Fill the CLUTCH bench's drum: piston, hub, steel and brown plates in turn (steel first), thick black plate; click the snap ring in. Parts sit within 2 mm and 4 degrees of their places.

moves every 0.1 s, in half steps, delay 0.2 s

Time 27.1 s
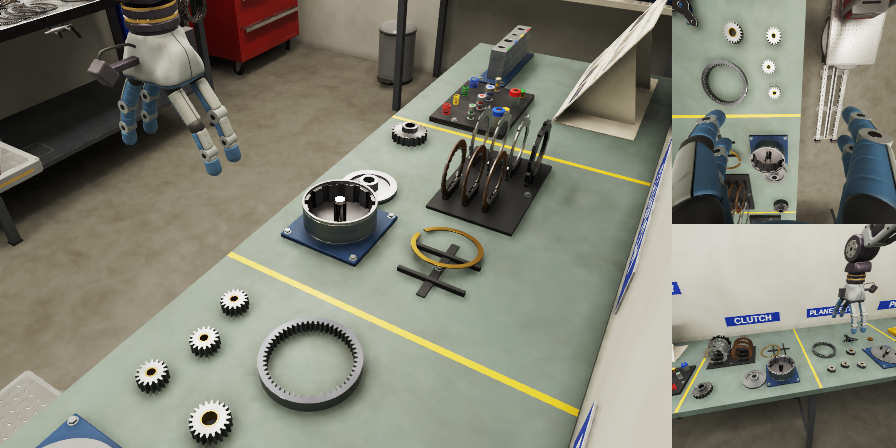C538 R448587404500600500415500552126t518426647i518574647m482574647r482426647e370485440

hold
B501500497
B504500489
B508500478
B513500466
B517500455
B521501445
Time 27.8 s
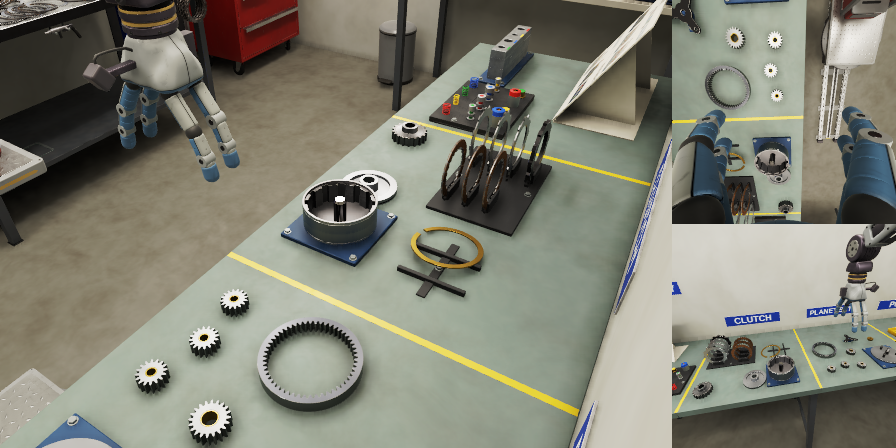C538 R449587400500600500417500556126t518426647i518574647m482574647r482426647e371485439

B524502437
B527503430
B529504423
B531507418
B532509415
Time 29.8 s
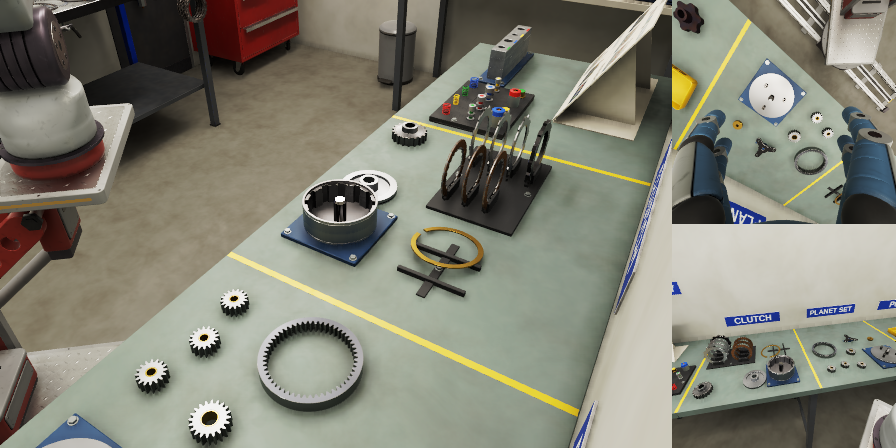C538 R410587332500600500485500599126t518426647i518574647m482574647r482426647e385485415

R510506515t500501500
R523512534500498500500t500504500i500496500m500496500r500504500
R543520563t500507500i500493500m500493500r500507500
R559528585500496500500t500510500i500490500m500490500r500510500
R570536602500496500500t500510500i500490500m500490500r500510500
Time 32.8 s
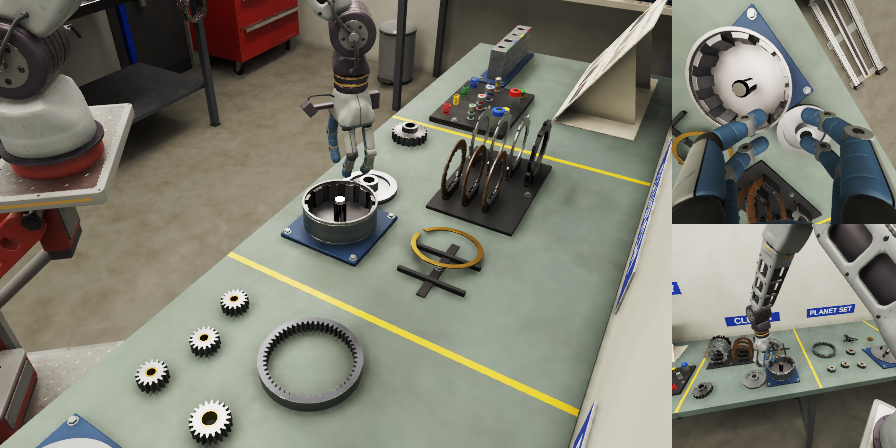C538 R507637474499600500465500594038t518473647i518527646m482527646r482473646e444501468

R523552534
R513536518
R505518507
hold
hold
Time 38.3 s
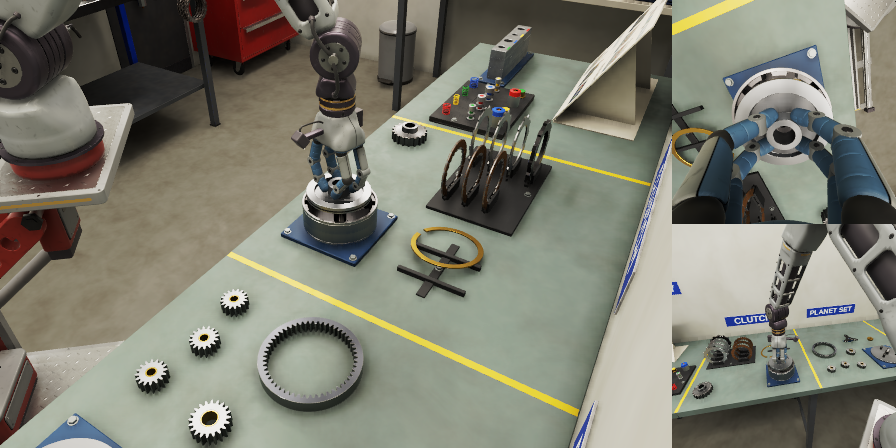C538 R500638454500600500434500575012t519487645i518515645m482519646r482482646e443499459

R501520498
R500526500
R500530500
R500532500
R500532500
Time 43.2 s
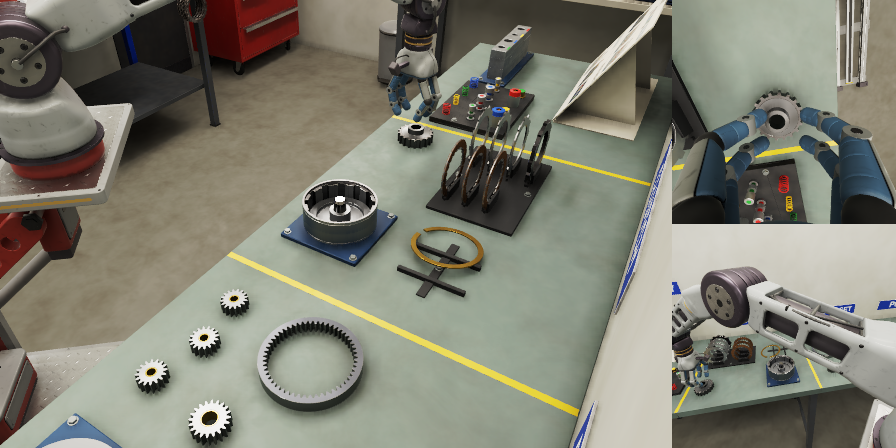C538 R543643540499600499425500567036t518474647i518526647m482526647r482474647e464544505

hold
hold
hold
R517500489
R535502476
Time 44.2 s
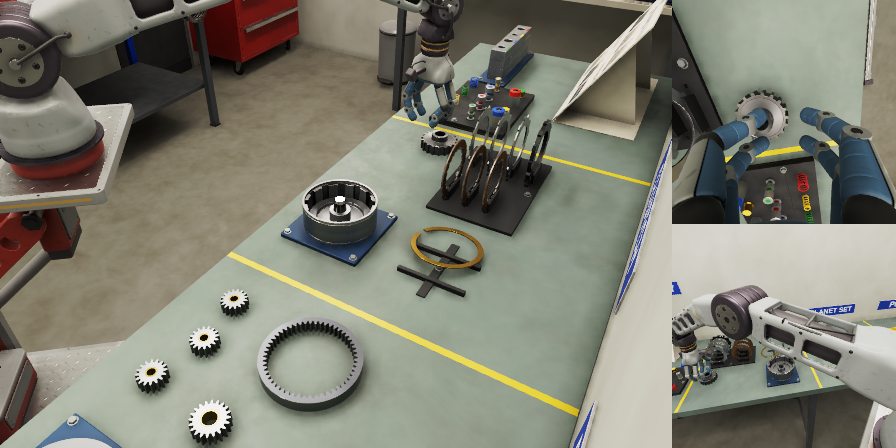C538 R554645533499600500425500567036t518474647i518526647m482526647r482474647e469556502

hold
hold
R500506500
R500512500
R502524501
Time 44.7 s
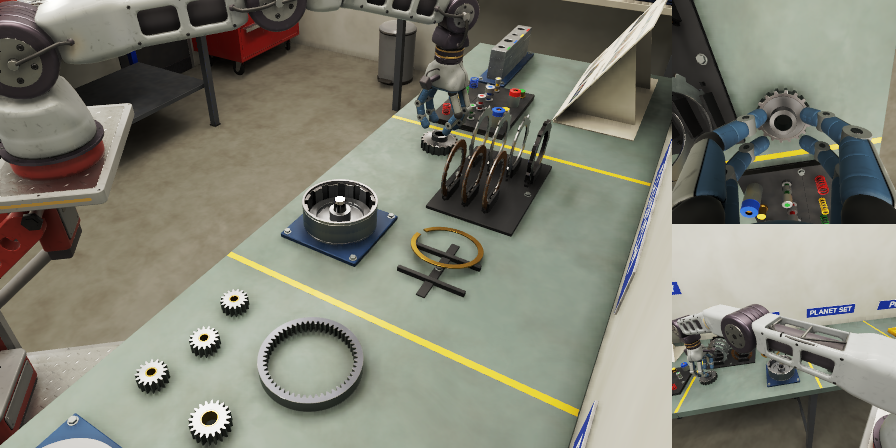C538 R559647530499600500425500567036t518474647i518526647m482526647r482474647e471567499

R502528501
R500528500
R500518500
R502510501
hold
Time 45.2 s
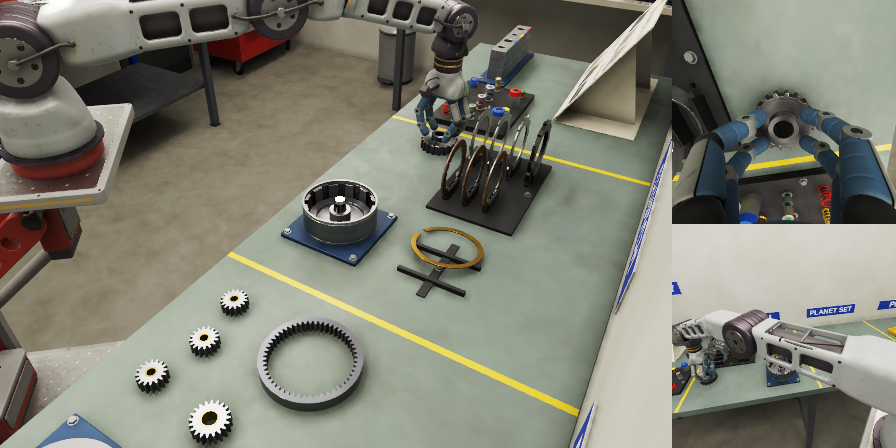C538 R559652530499600500425500567036t518474647i518526647m482526647r482474647e472571500

hold
hold
Rt500504500i500496500m500496500r500504500
Rt500505500i500495500m500495500r500505500
Rt500505500i500495500m500495500r500505500
Rt500505500i500495500m500495500r500505500
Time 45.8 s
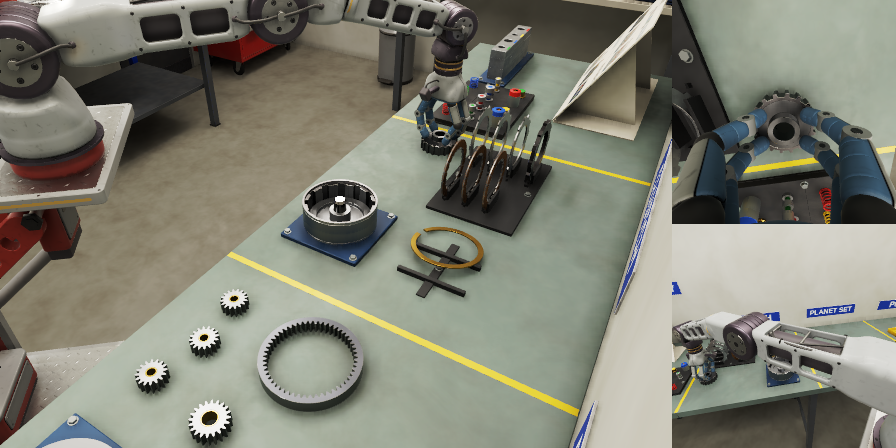C538 R559653530500600500425500567035t518474647i518526647m482526647r482474647e472572500

Rt500505500i500495500m500495500r500505500
Rt500505500i500495500m500495500r500505500
Rt500505500i500495500m500495500r500505500
Rt500500499i500497500m500499500r500501500
Rt500507497i500490496m500490496r500510496
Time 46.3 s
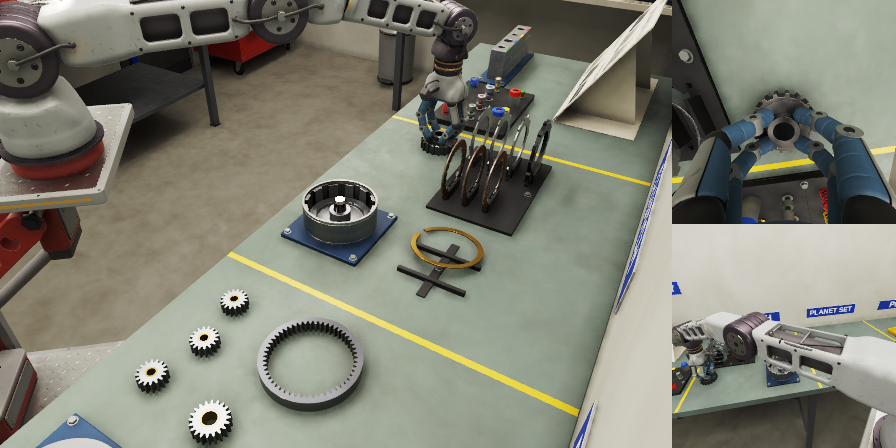C538 R559653530500600500425500567020t518482647i518518647m482519647r482481647e472572500

Rt500513494i500482492m500481492r500519492
Rt500518492i500475488m500475488r500525488
Ri500477489
R498494499
R498486499t499514494r500523490
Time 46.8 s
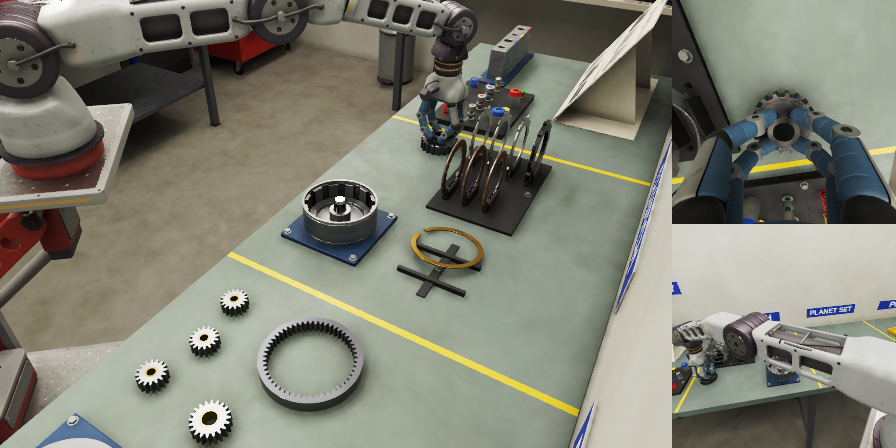C538 R559653530500600500425500567013t519486645i518515646m482516646r482484646e472572500

R495468493
R489446483
R474434464
R456440441501502498500
R441452419
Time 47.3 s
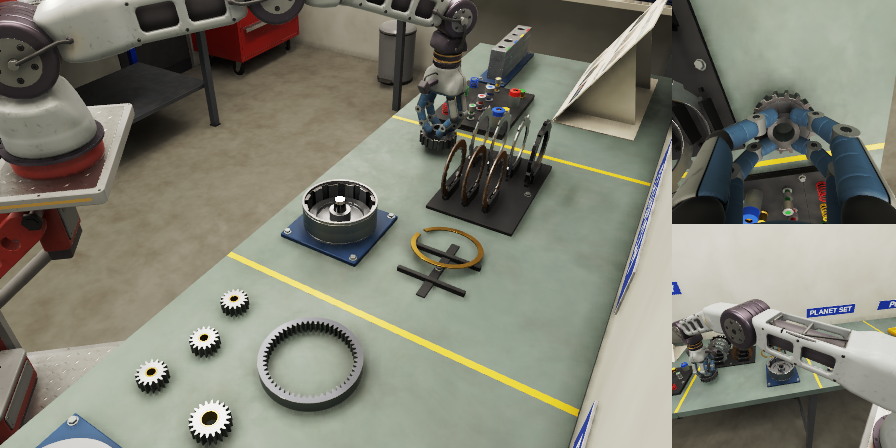C538 R557647528500600500425500567012t519486645i518514646m482516646r482484646e471563499

R428460406500502500500
R419466396499504502500
R415466390
R415466387
R415470387499502502500
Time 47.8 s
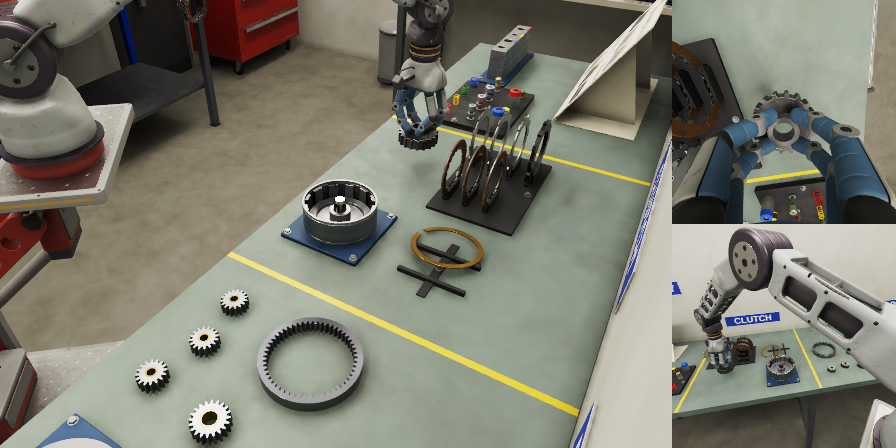C538 R540636506501600500427500568012t519486645i518514646m482516646r482484646e462528488

R414474389499504502500m501477489r501524489
R414482389
R414488389499504502500
R415496390
R422502396499504502500
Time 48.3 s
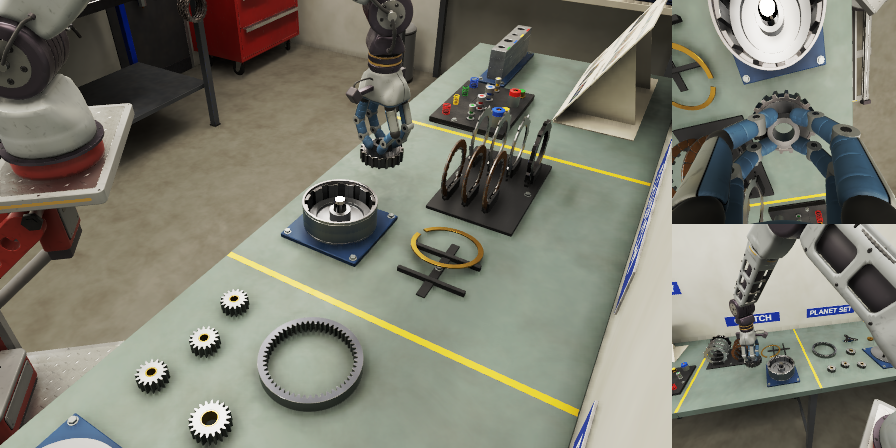C538 R519630478500600500428500570012t519486645i518514646m482516646r482484646e449506473

R434510411
R448514432
R466514457i501478489m501477489r501523489
R482508475
R494504490i501478489m501477489r501523489
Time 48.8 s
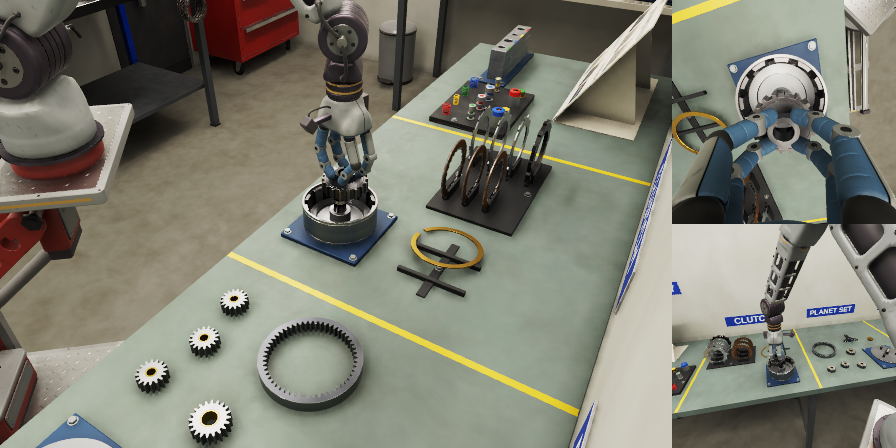C538 R501633456500600500430500571012t519486645i518514646m482516646r482484646e441498461

Ri501478490m501477490r501523490
Ri501478490m501477490r501523490
Ri501478490m501477490r501523490
Ri501478490m501477489r501524489
R500498500i501478490m501477489r501524489
R500502500t498513495i502478490m502477489r502524489
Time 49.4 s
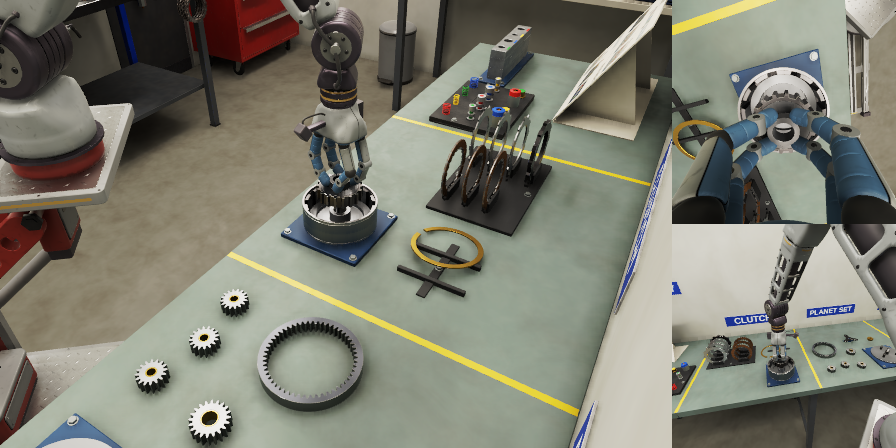C538 R500634454500600500430500571012t519486645i518514646m482515646r482484646e441498459

R500508500i502478490m502477489r502524489
R500514500i502479490m502477489r502524489
R500518500500502500500i502479490m502477489r502524489
R500522500i502479490m502477489r502524489
R500526500i502479490m502477489r502524489
R500530500i502479490m502477489r502524489
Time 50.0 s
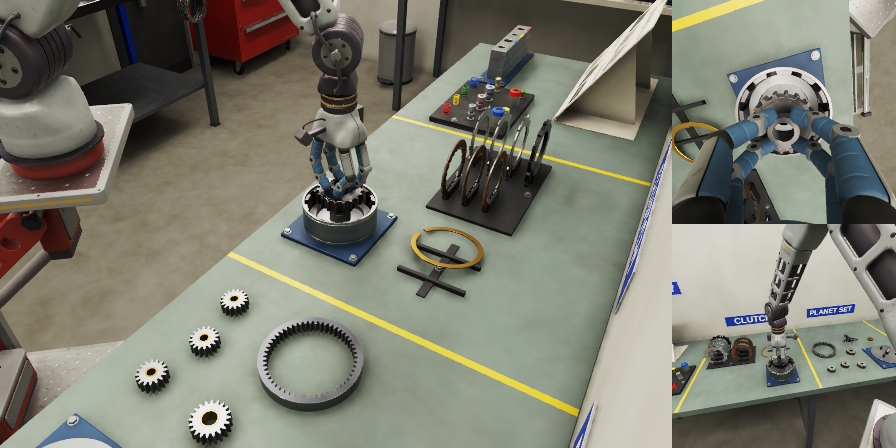C538 R500637454500600500430500572012t519486646i518514646m482515646r482484646e442499459

R500530500i502479490m502477489r502524489
R500526500i502479490m502477489r502524489
R500518500i502479490m502477489r502524489
R500510500i502479490m502477489r502524489
R500504500i502479490m502477489r502524489
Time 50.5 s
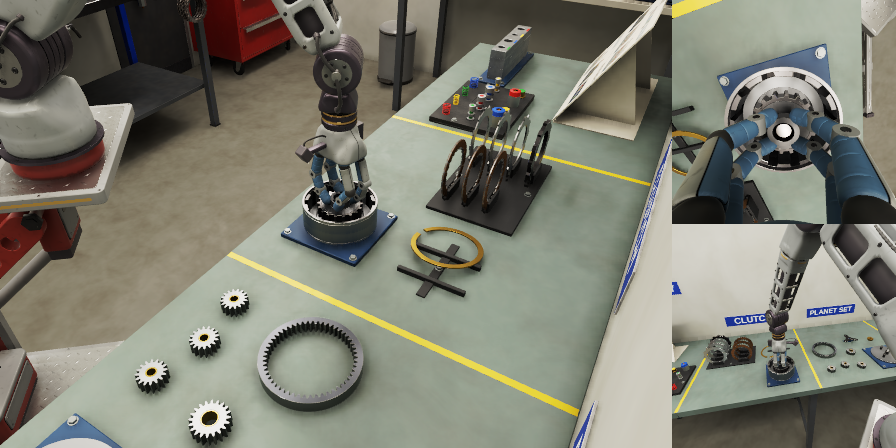C538 R500644454499600500431500572012t519486646i518514646m482515646r482484646e447504458

Ri502479490m502477489r502524489
Ri502479490m502477489r502524489
Ri502479490m502477489r502524489
Ri502479490m502477489r502524489
R500502500t499509496i501486494m501484493r501516493
Rt500502499i500496499m500496499r500504499
Rt500499500i500501500m500501500r500499500
hold
Rt500499500r500499500
Ri500500499m500501500
Rt499496500i500503500m500503500r500496500
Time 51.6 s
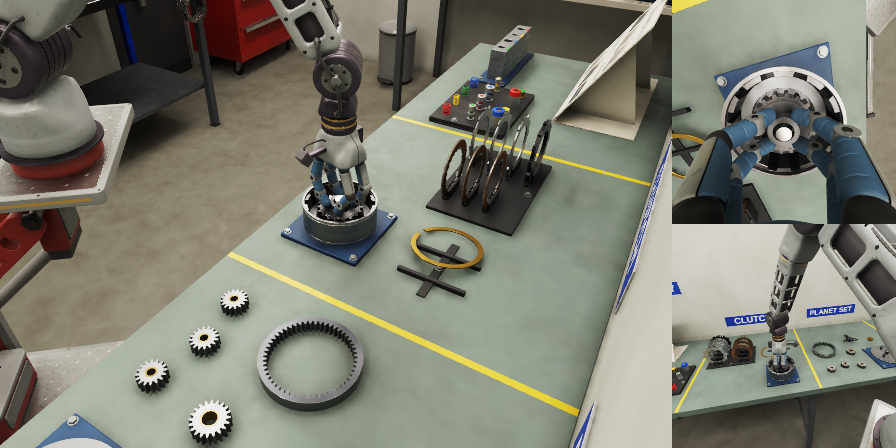C538 R500646454500600500431500572016t520484646i518516646m482517646r482482646e448504458

Rt499493500i500506500m500506500r500494500
Rt499492500i500507500m500507500r500493500
Ri500507501m500507501r500493501
Rt499496501i500506501m500506501
Rt500500501i500502501m500502501r500499501
Rt500506499i500491498m500492498r500508498
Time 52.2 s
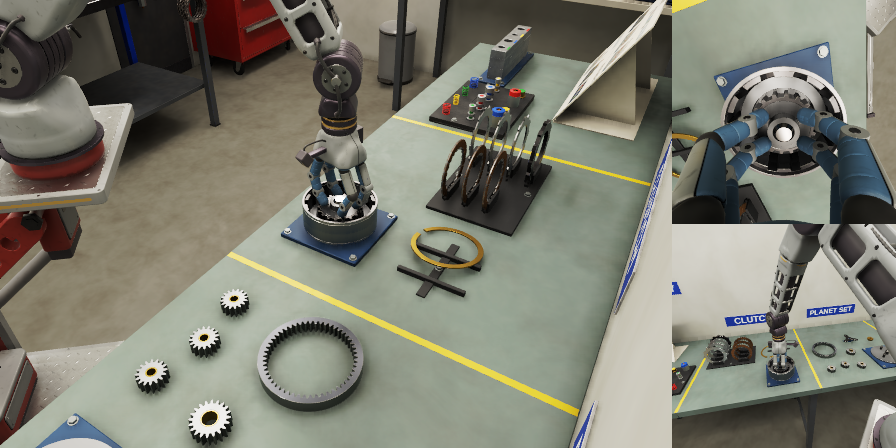C538 R500646454500600500431500572032t518475646i518523646m482524646r482475646e448505458

Rt500513496i500481494m500481494r500518494
Rt500518493i500474490m500474490r500525490
Rt500496501i500507502m500506502r500495502
R500490500498498499500t500489503i500514503m500513503r500489503
R500476500496496500500t500483503i500520503m500519503r500483503
R505460507488490498500t500485501i500518501m500517501r500483501
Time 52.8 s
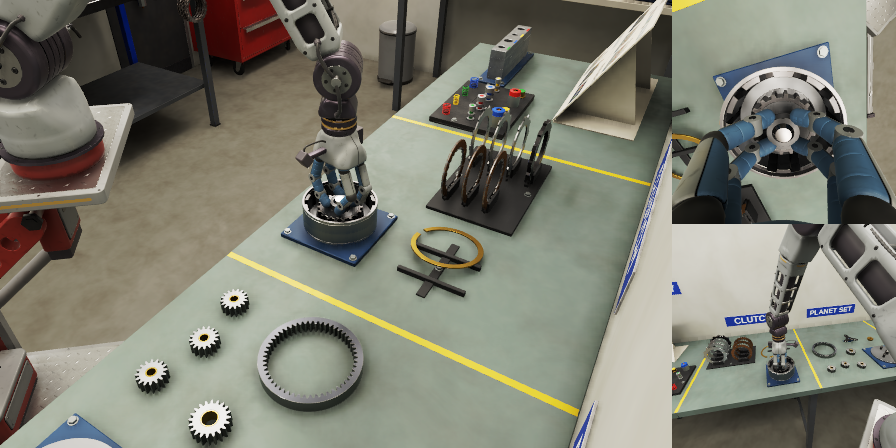C538 R500646454499600500431500572016t518483644i518515644m482516644r482483644e448505458

R515448519479484498500t500489500i500512500m500512500r500488500
R530448538468474497500t500491500i500509500m500509500r500491500
R546458551457468496500t500491500i500509500m500509500r500491500
R555470563451462495500t500490500i500510500m500510500r500490500
R559476569448460495500t500489500i500511500m500511500r500489500
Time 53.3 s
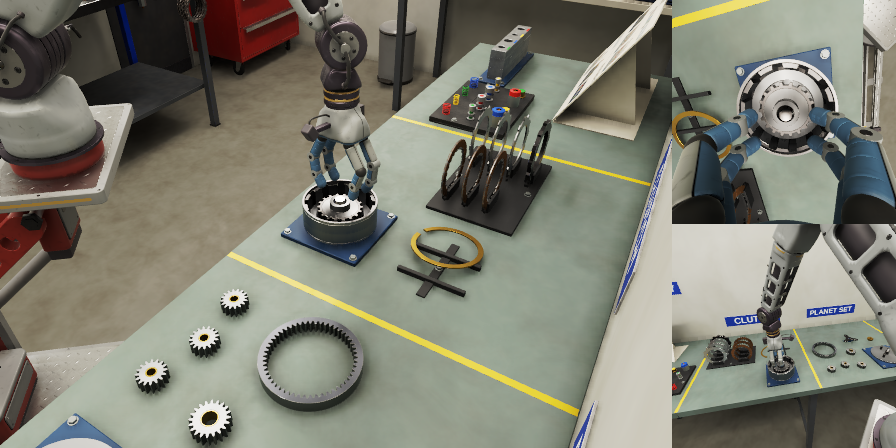C538 R503636457502599486423510563059t518462647i518537647m482537647r482463647e443500465

R560478570448460495500t500489500i500512500m500512500r500488500
R560478570448460495500t500489500i500512500m500512500r500488500
R561480568449460494500t500489499i500512499m500512499r500488499
R561484568449460494500t500489499i500512499m500512499r500488499
R565494570449460494500t500490500i500511500m500511500r500489500
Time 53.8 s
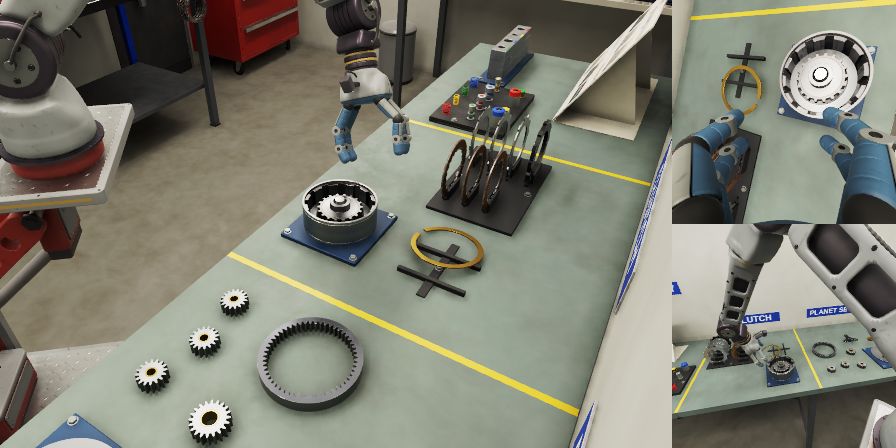C538 R518629472517584448409533524092t518446647i518553647m482553647r482447647e447506487

R568508572448460495500t500493500
R575524573448460495500m500504500
R577532572449460494500i500501500r500499500
R580538571449458494500
R580540571449458494500
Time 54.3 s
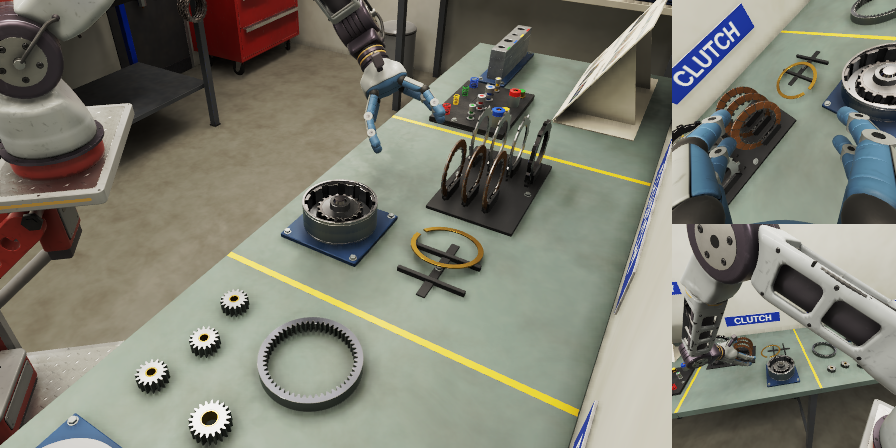C538 R536628489542555427410536476120t518432647i518568647m482568647r482432647e453524506

R580540571449458494500
R581540570449458494500
R578544559451460495500
R573548543454464496500
R557542521463472497500
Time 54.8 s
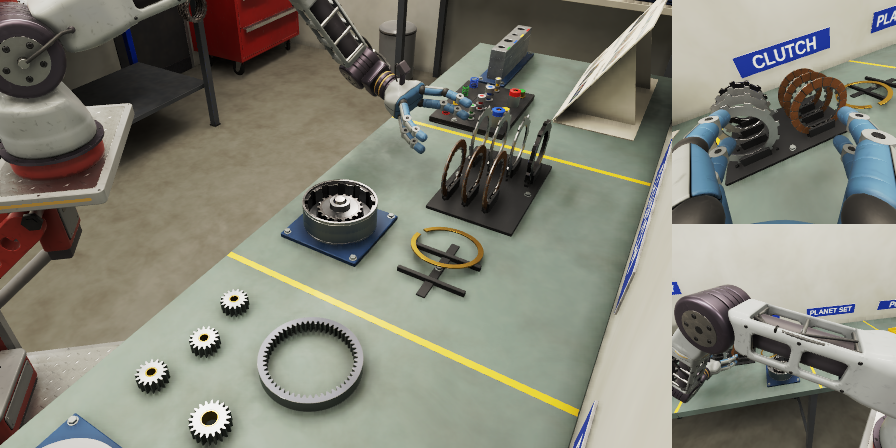C538 R557636508569520431428520434120t518432647i518568647m482568647r482432647e460553519

R540532505475480496500
R522518498488488498500
hold
R501502498
R501502498
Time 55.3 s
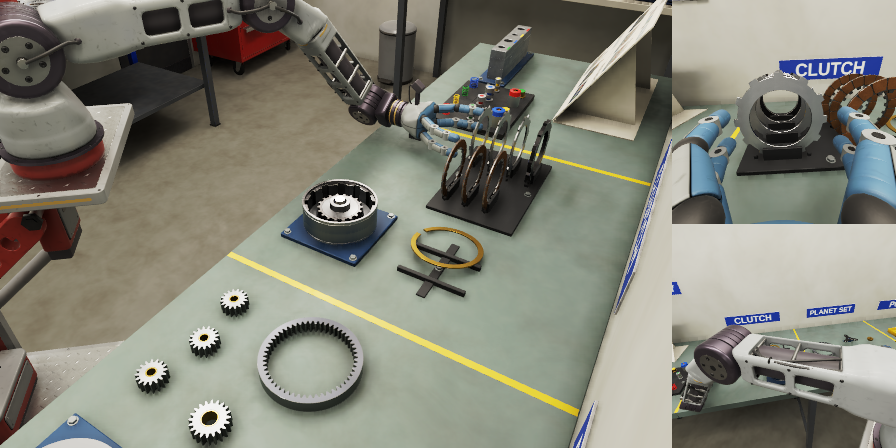C538 R570644514583500444444501417120t518432647i518568647m482568647r482432647e464574518

hold
R501500498
R505500498
R509498496
R515498492
R521498491
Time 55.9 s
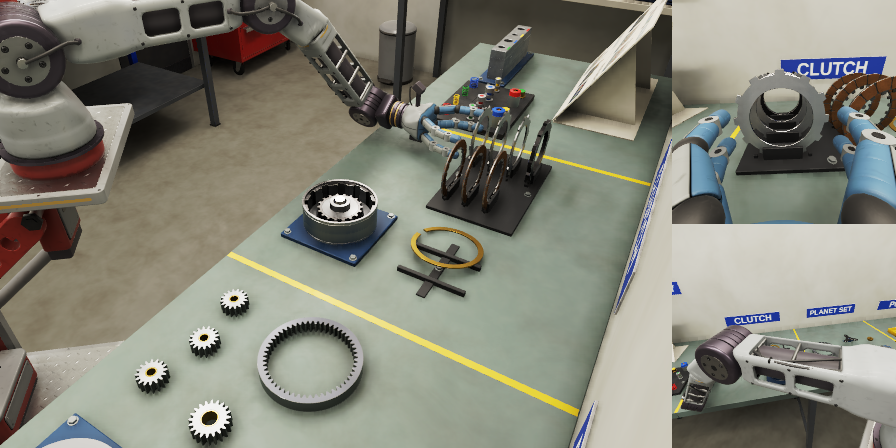C538 R571645514583500445445500417120t518432647i518568647m482568647r482432647e464574518

R522500489
R519498490
R514498491
R510500494
hold
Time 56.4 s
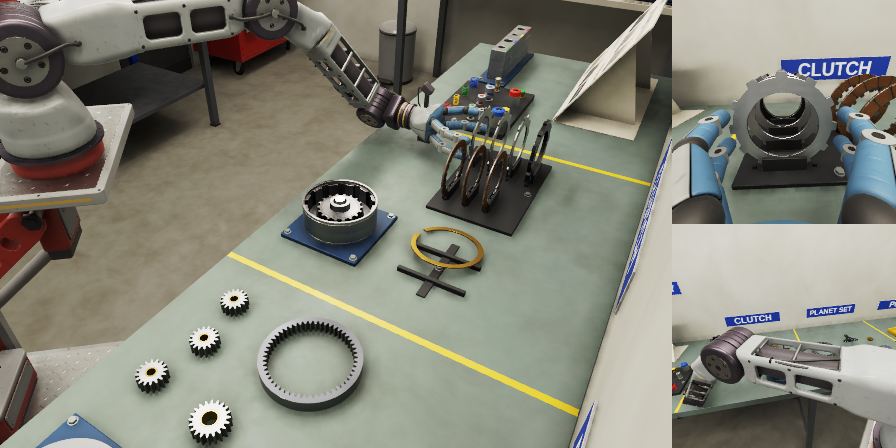C538 R575644512583500445445500417120t518432647i518568647m482568647r482432647e465576515

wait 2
Rt500503500i500498500m500498500r500502500
Rt500506500i500495500m500495500r500505500
Ri500492500m500495500r500508500
Ri500496500m500495500r500504500
Rt500499500i500499500m500498500r500501500
Rt500504502i500492502m500491502r500508502
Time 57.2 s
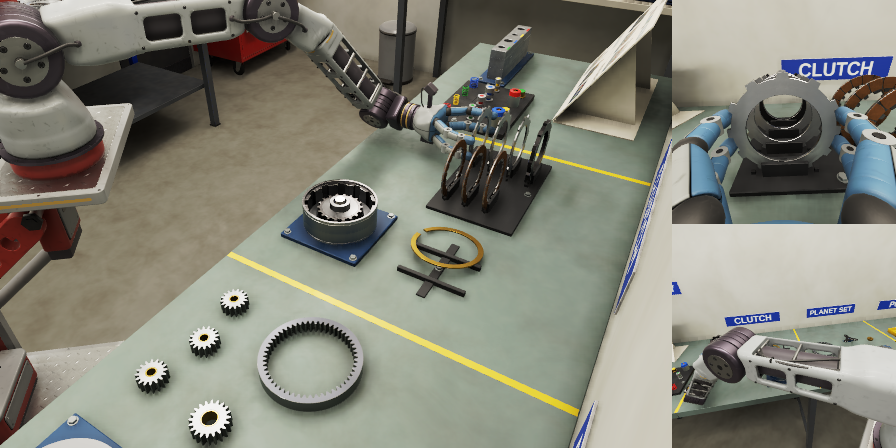C538 R576644511583500445445500417112t518436646i518564647m482564647r482436647e465577515

Rt500509503i500484503m500484503r500516503
Rt500512502i500481503m500481503r500519503
R500498500r500519502
R500492500
R499480502
R495460502504504502500m500482502
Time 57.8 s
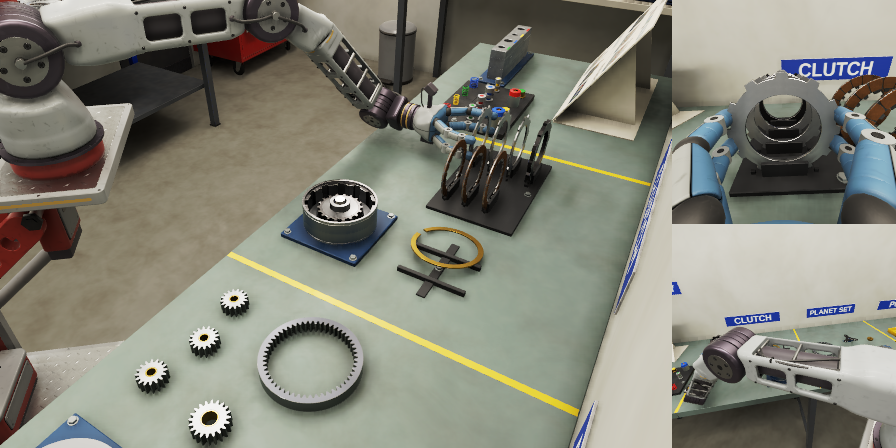C538 R576644511583500445445500417108t519438647i518562647m482562647r482437647e465577515

R486444504512508504500
R470434505524518506500
R453438500537526508500
R435448482546534511500
R424460460553538512500
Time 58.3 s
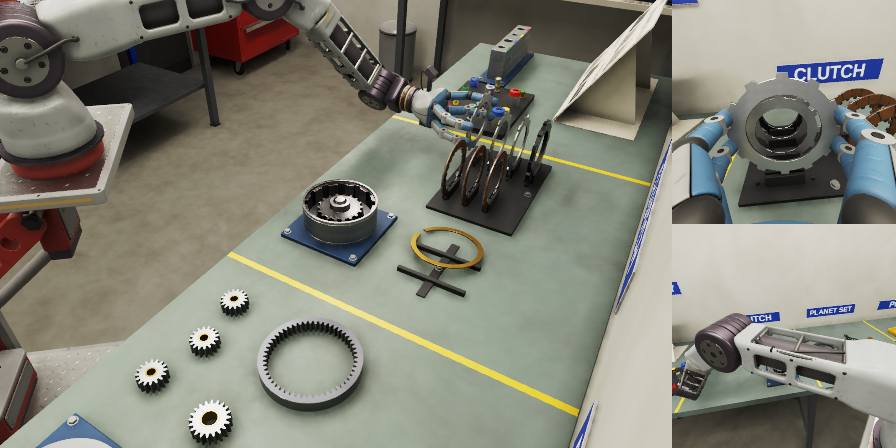C538 R573634511580506440440505420108t519438647i518562647m482562647r482438647e464565516

R417472443553540512500
R415476433553540512500
R414478428554538513500
R415478426554538513500
R413480425554540513500
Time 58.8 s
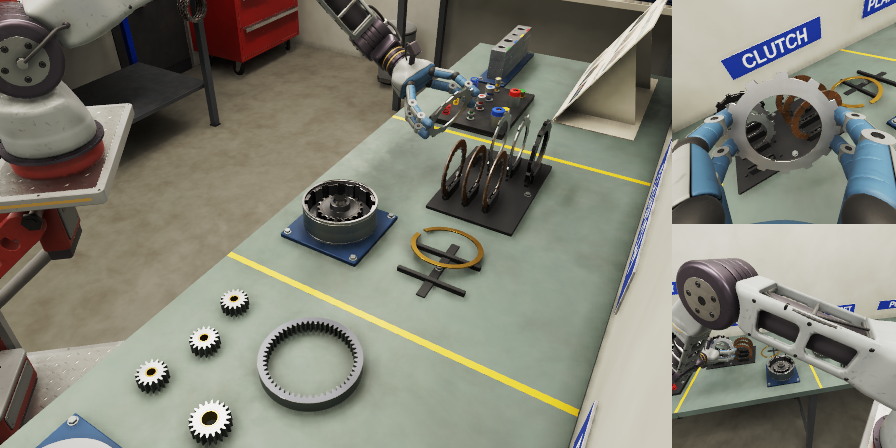C538 R554626501557541429418528450108t519438647i518562647m482562647r482438647e457536512

R414484423554540513500
R413492420554540513500
R415506417553540514500
R415522412553540514500
R414532410554538513500
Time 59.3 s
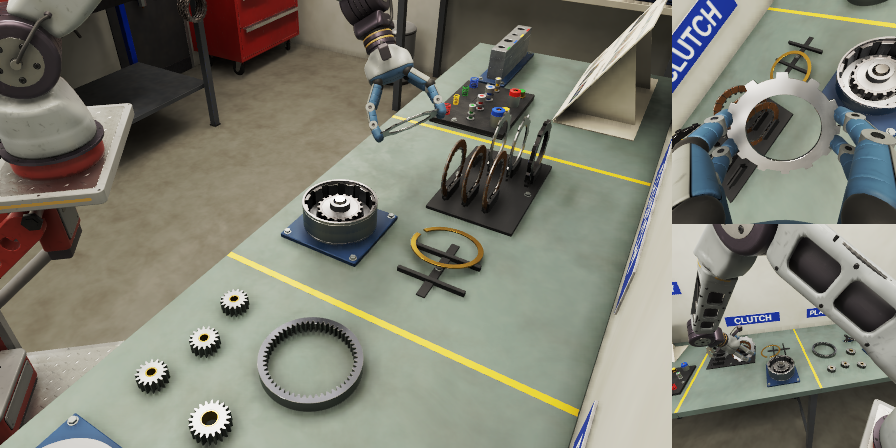C538 R532623483530576443406533494108t519438647i518562647m482562647r482438647e448510494

R412536409554538513500
R418538412553538512500
R426542421548536512500
R441546435542530511500
R462546460530520507500
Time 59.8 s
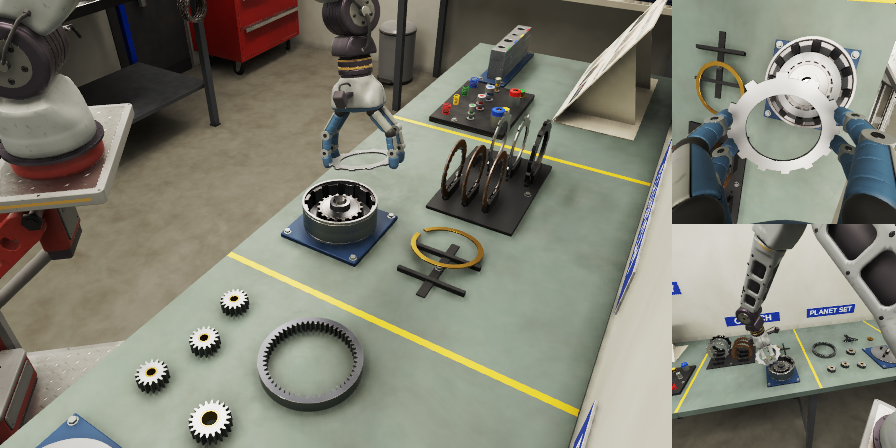C538 R509631463507597478408515537108t519438647i518562647m482562647r482438647e442499471

R482542479519514503500
R492530494508506502500
R496516498
R499506502
hold
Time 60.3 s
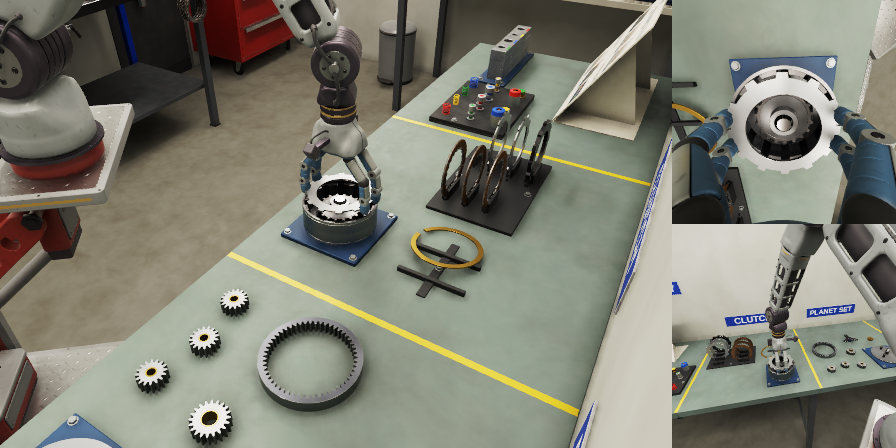C538 R500641454501600500416500554108t519438647i518562647m482562647r482438647e445502458

hold
R503500499501500503500
R503498499499500506500
hold
hold
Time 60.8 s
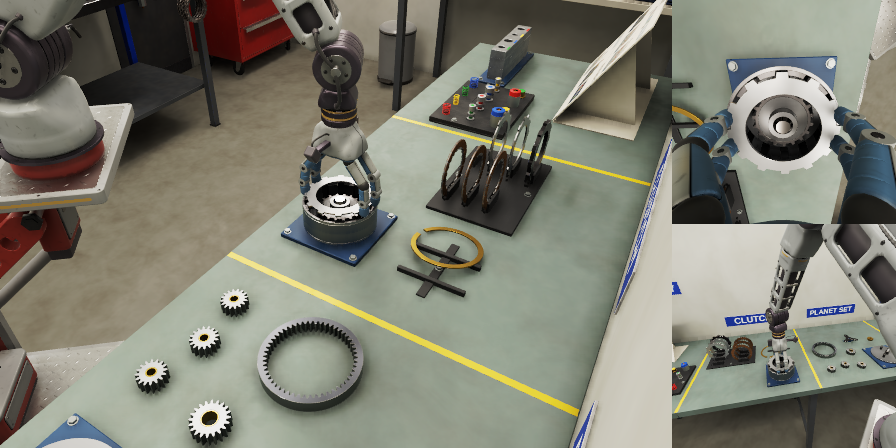C538 R500642454499600501416499554108t519438647i518562647m482562647r482438647e446502458

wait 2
Ri501482502m501482502r501519502
Rt499505501i500491502m500491502r500509502
Rt500499500i500500501m500500501r500500501
Ri500501500m500501500r500499500
Rt500499500
Rt500499500i500501500m500501500r500499500
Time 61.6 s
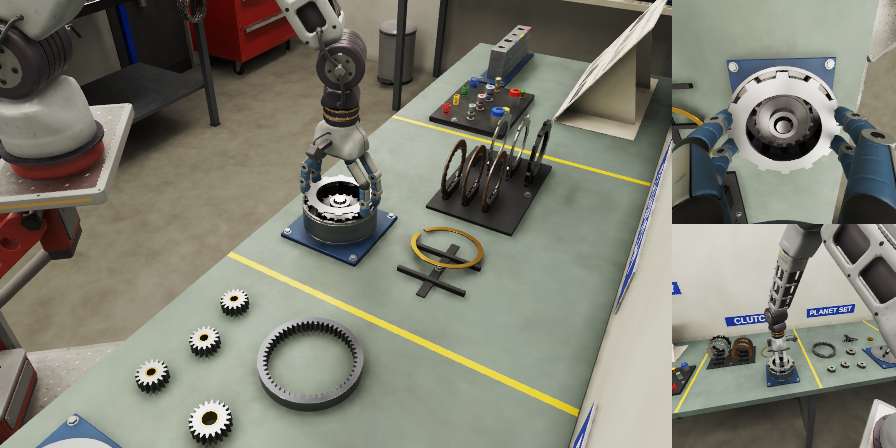C538 R500642454498600500416498554110t519437647i518563647m482563647r482437647e446503458

Rt500499500
Rt500498500r500498500
hold
hold
hold
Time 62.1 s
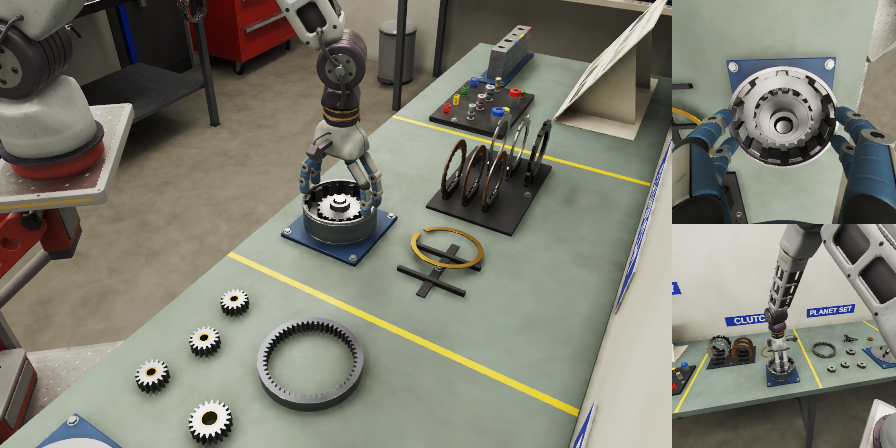C538 R500642454497600500416498554115t519434647i518565648m482565647r482435647e446503458

R502490501496496500500t500499500m500501500
R503478504490492497500
R510464512478484495500i500501500r500499500
R518460521467476494500
R530464534457468491500i500501500m500501500
R537472537452466488500i500501500
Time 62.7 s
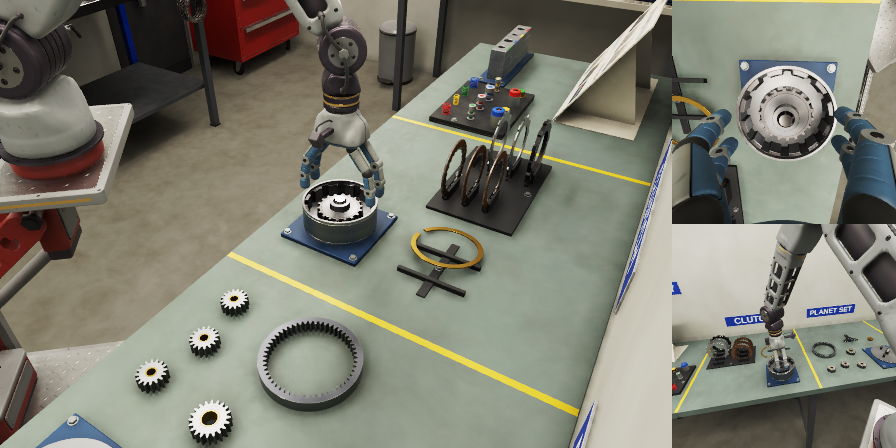C538 R502637455500599490412505547117t519433647i518566647m482566647r482434647e444500461

R541476542450464487500i500501500
R542478540450464487500i500501500
R542476540449462489500i500500499
R542478540449462489500
R544486541450464487500
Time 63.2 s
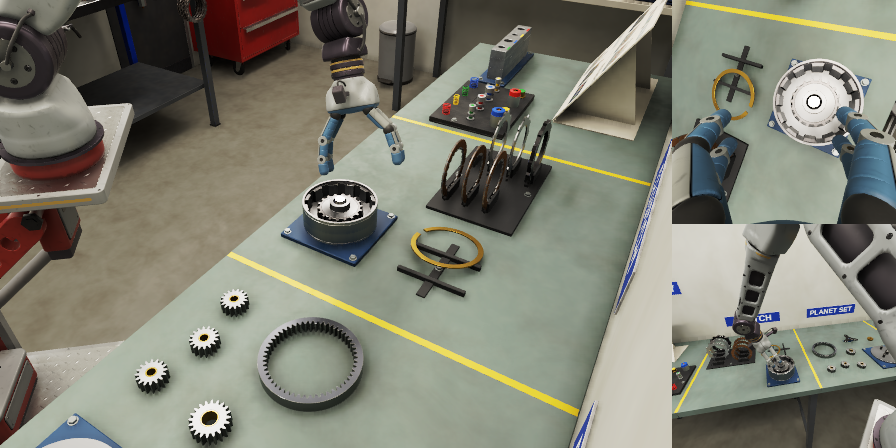C538 R511630463517587453404526512118t519433647i518567647m482567647r482433647e443500479

R545498539450464487500
R549516539450462487500
R554528540450462487500
R556538539450462487500
R556540536450464487500
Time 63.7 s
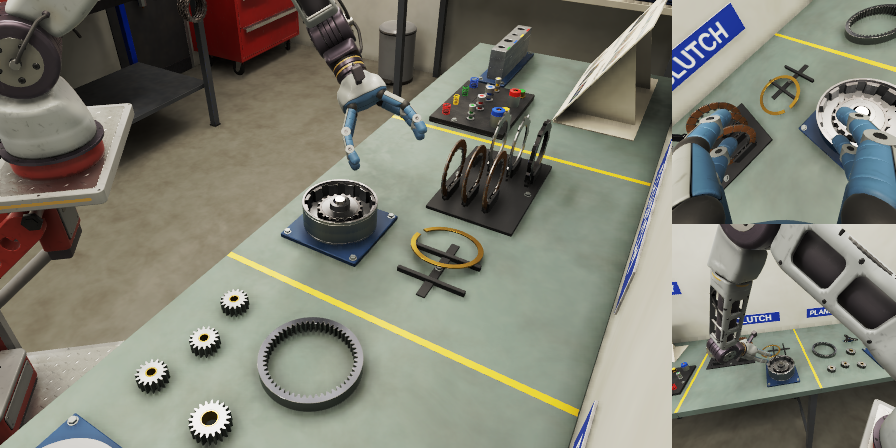C538 R524628473544558431410531468118t519433647i518567647m482567647r482433647e448510495

R556542536450464487500
R557542534450462487500
R557546530450462487500
R558546523454466489500
R556546509462472491500
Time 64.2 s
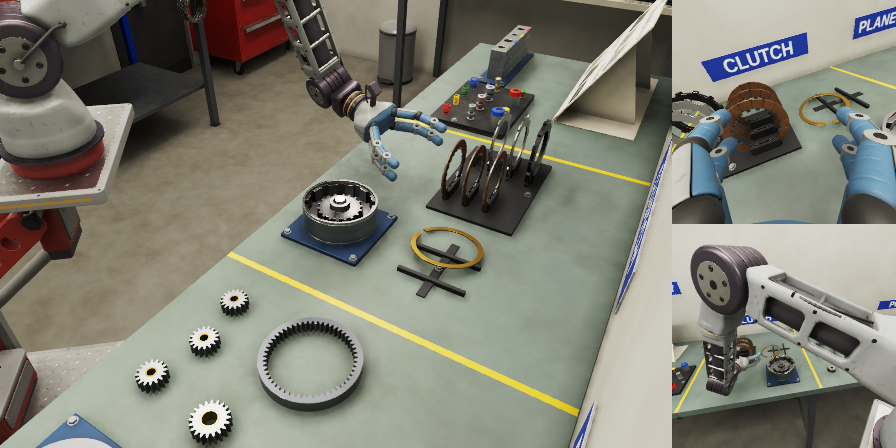C538 R539637482570522432429517431118t519433647i518567646m482567647r482433647e459535507

R554538497470478493500
R549526485482486495500
R541512478492494498500
R528502481
R518500487500498500500
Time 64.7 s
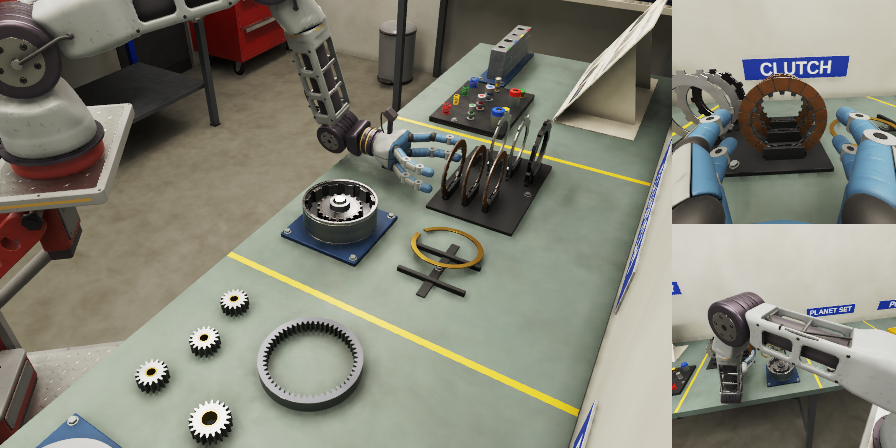C538 R553646483583500444444500417118t519433647i518567646m482567647r482433647e468557505

R509500496
hold
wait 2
Rt500503500i500496500m500498500r500503500
Rt500505500i500495500m500496500r500504500
Ri500495500r500504500
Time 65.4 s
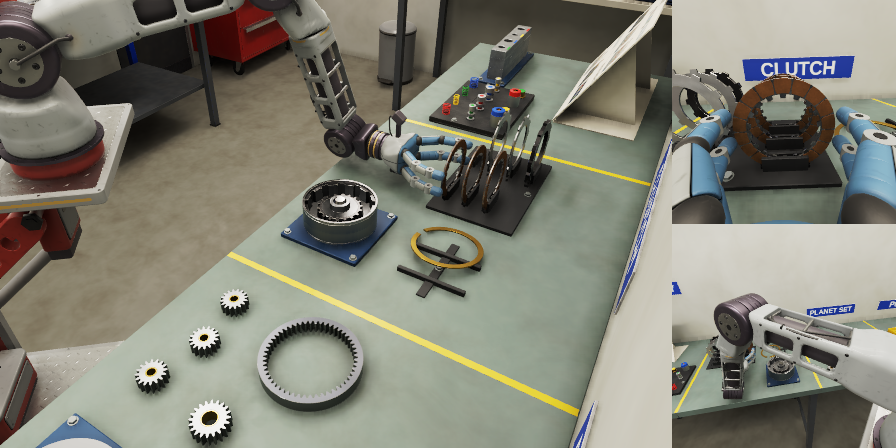C538 R556646481584500445445500416118t519433647i518567646m482567647r482433647e469559502

Ri500495500m500496499r500504499
Rt500497500i500500501m500496500r500499500
Rt499500500i500496501m500498501r500503501
Rt500506501i500489502m500492502r500511502
Rt500512502i500481502m500484503r500519503
R500496500t500512502i500479502m500481502r500521502
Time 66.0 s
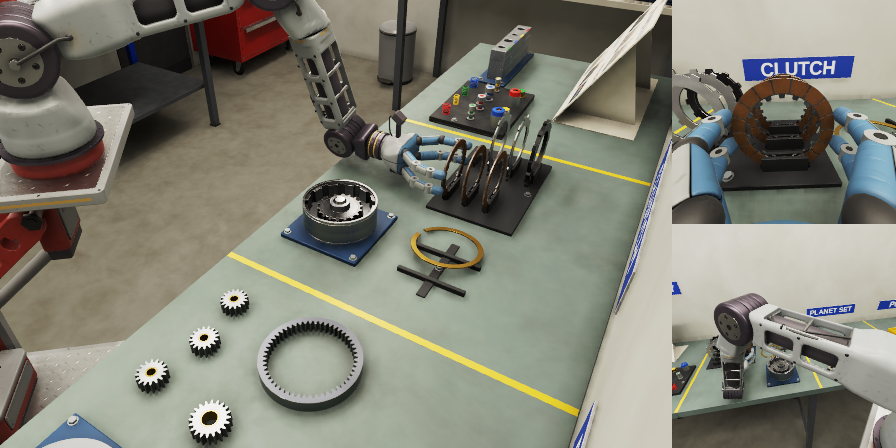C538 R556646481584500445445500416111t518435647i518562647m482563647r482436647e469559502

R501490498
R498476499500502500500
R495460502504504500500
R486444506512510502500m500483502
R473438508525518504500
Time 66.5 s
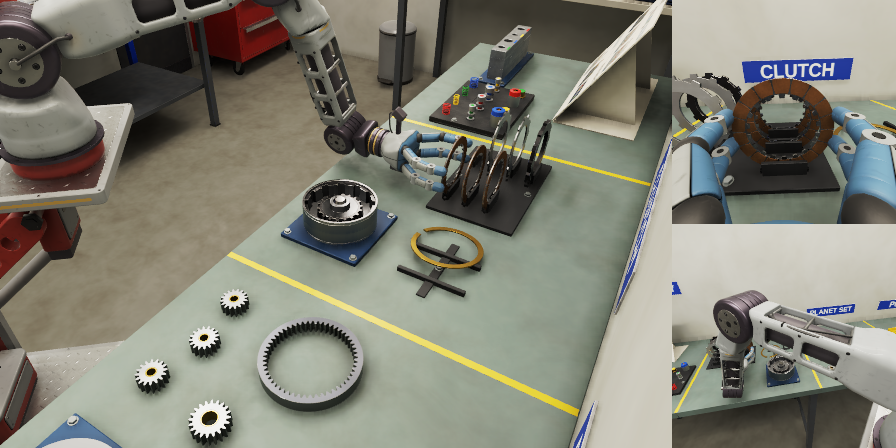C538 R556643481583500444444500417107t519437647i518561647m482561647r482437647e469557502

R460440508535526507500
R451452499543532509500
R446462487547536509500
R444470477550538508500
R444476473550538508500
